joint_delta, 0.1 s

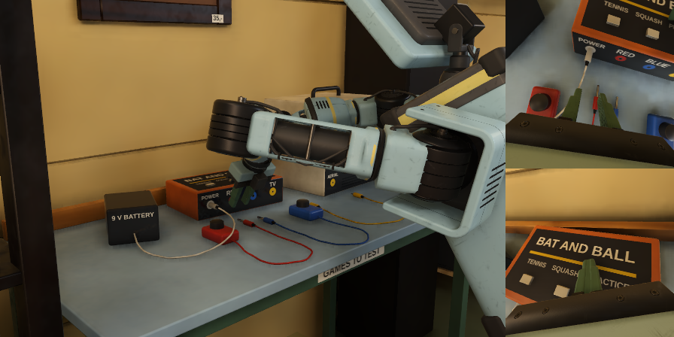R joints 127 9 -107 57 -112 43 -128, 789 -45 95, 72 16 -68, 22 -98 -1, 0. L joints 133 31 -107 100 70 -63 66, 623 120 73, 50 -9 -86, -17 -99 0, 30. Torso joints 332. Base. Camera -250 1071 451, 64 -74 -22, -76 -65 -1

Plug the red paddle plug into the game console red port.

R484489499476519502477501 L502517503574478469561500 B500500500
